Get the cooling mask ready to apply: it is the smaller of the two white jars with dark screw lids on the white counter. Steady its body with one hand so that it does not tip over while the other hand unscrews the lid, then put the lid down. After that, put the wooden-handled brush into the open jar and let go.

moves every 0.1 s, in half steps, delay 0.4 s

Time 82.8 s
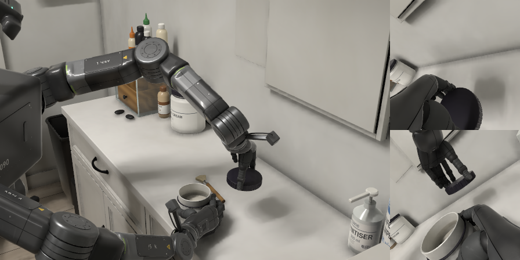C526 R501693532475520595596490527096t512487622i522600626m504599626r488597622l472604602e441649434 L537674537500600501459501409089t515504625i521399626m503400626r487402622l472404607e473603567

L529578502500516500500
L521562501501510498500
L511544502499504497500
L502530501
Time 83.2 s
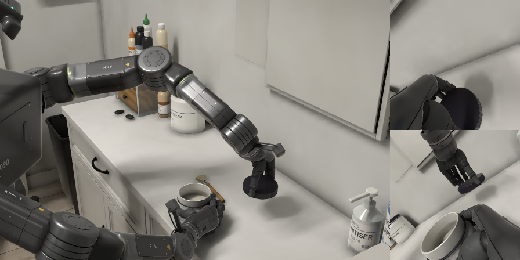C526 R501693532475520595596490527096t512487622i522600626m504599626r488597622l472604602e441649434 L548686539500600500439500421089t515504625i521399626m503400626r487402622l472404607e475612566

L498518499
L498512499t501458500i497523503m502512500
L498506499t500486502i499507502m501504500l500499500
Rt499556499i498474503m502484500r499499500 Lt501500500i500499500m500499500r500499500
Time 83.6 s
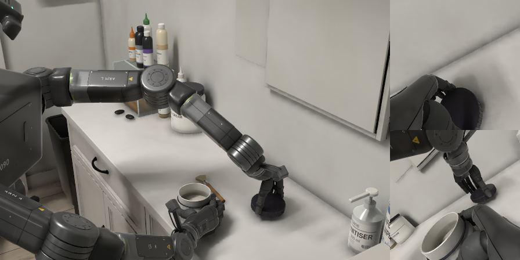C526 R501693532475520595596491527096t512487622i522600626m504599626r488597622l472604602e441648434 L552698539500600500434500425089t515504625i521399626m503400626r487402622l472404607e475620563

Lt501500500i500498500m500498500r500498500
Lt500501500i500498499m500498500r500497500l500498499
Rr500501500 Lt500501500i500498499m500498500r500497500l500498499
Lt500504498i500493497m500494498r500493500l500494497
